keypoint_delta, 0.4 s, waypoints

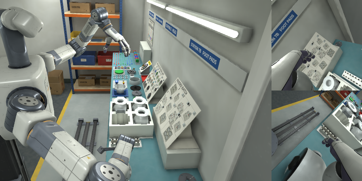R -57 781 680, 2 99 -11, -24 11 96, 96, tips 15 -36 106, 21 130 107, 4 131 108, -12 131 104, -30 123 86. L -101 322 1045, 0 100 0, -92 0 40, 96, tips 15 21 118, 21 -115 119, 4 -115 120, -12 -116 117, -28 -113 96. Base. Camera 929, 2 47 88, 100 -4 0

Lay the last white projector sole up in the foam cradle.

R501544499499501499500501499t500500500i500500500m500500500r500500500l499502498 L500500500t500500500i500500500m500500500r500500500l500500500 B500500500
